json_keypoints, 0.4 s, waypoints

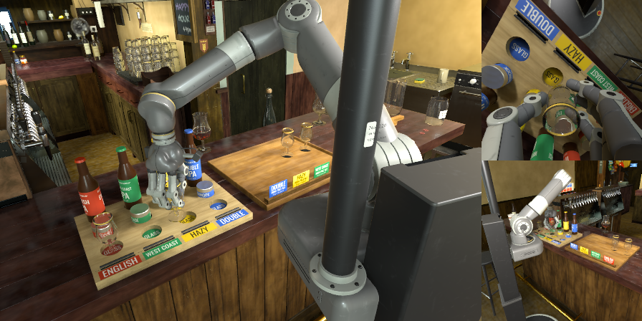R 421 381 118, -1 0 -100, -82 57 0, 50, tips 0 -38 176, 30 16 178, 0 36 178, -30 18 178. Base. Camera -376 402 622, 85 -25 -46, -29 -95 -4
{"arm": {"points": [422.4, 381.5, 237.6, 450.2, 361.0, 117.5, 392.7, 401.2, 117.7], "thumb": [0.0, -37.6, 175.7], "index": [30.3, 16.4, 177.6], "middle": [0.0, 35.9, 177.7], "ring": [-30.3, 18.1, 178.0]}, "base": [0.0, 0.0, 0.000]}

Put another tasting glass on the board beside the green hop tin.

{"arm": {"points": [401.0, 455.1, 231.5, 425.1, 442.7, 111.3, 375.4, 467.5, 111.6], "thumb": [0.0, -27.9, 173.9], "index": [30.3, 11.7, 175.9], "middle": [0.0, 32.8, 177.1], "ring": [-30.3, 12.3, 176.2]}, "base": [0.0, 0.0, 0.001]}
